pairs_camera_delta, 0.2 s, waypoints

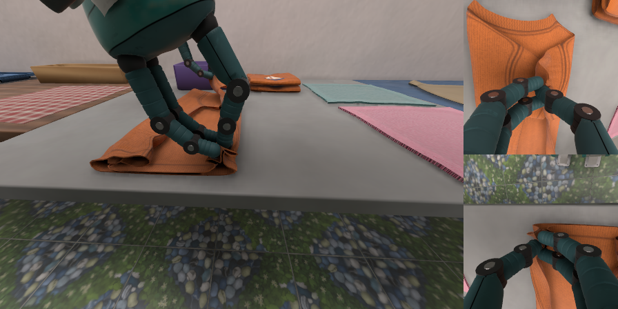R -17 -18 167, 37 78 51, -93 28 24, 0, tips 0 -7 146, 12 5 146, -12 3 146. L -55 -200 379, 38 77 51, 93 -30 -24, 0, tips 0 2 145, 12 -5 147, -12 1 145. Base. Head 11 34. Camera 117, 0 -83 -56

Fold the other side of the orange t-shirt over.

R: position x=-2 y=+2 z=+2 rotation rx=+0.0 ry=+0.8 rz=-1.2 thumb thumb_x=+0 thumb_y=+30 thumb_z=-19 index index_x=+0 index_y=-22 index_z=-12 middle middle_x=+0 middle_y=-21 middle_z=-13 | L: position x=-6 y=+11 z=+7 rotation rx=+0.1 ry=+0.8 rz=-1.3 grip=+1 thumb thumb_x=+0 thumb_y=-27 thumb_z=-18 index index_x=+0 index_y=+24 index_z=-14 middle middle_x=+0 middle_y=+18 middle_z=-11 | base forward=+0 left=+0 turn_left=+0.0 | head pan=-0.1 tilt=+0.0
